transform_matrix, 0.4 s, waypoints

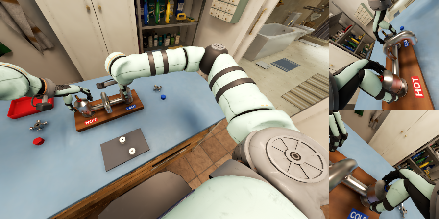R 560 -95 91, 0 0 -100, 98 -18 0, 61, tips 13 3 104, 20 77 105, 5 77 105. L 560 86 90, 0 0 -100, -57 82 0, 60, tips 13 -3 105, 20 -76 105, 5 -76 105. Base. Camera 149 -41 466, 49 -36 -79, -49 -87 8
right matrix: 0.183 0.983 -0.003 0.560 0.983 -0.183 0.002 -0.095 0.002 -0.003 -1.000 0.091; gripper: 0.061; thumb: 0.013 0.003 0.104; index: 0.020 0.077 0.105; middle: 0.005 0.077 0.105
left matrix: -0.823 -0.567 -0.003 0.560 -0.567 0.823 -0.003 0.086 0.004 0.000 -1.000 0.090; gripper: 0.060; thumb: 0.013 -0.003 0.105; index: 0.020 -0.076 0.105; middle: 0.005 -0.076 0.105
base: 0.000 0.000 0.000

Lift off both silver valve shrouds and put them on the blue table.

right matrix: 0.182 0.983 -0.002 0.560 0.983 -0.182 0.003 -0.095 0.002 -0.002 -1.000 0.092; gripper: 0.052; thumb: 0.013 0.009 0.104; index: 0.020 0.072 0.105; middle: 0.005 0.072 0.105
left matrix: -0.823 -0.568 -0.002 0.560 -0.568 0.823 -0.002 0.086 0.003 0.000 -1.000 0.091; gripper: 0.054; thumb: 0.013 -0.006 0.105; index: 0.020 -0.071 0.105; middle: 0.005 -0.071 0.105
